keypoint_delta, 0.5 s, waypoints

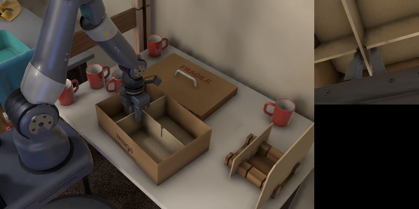R -76 832 841, 0 100 0, 64 0 -77, 18. Base. Camera 914, 0 68 74, 100 0 0

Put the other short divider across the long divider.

R507453498 B500500500
